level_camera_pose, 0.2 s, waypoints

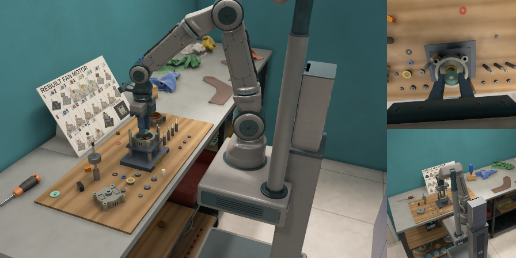R -167 691 1220, 1 100 -1, 38 0 92, 28. Base. Camera 827, 1 49 87, 100 -2 0
R458673555501600499538500592028 B500500500

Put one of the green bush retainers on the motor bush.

R458678555500600499538500593025
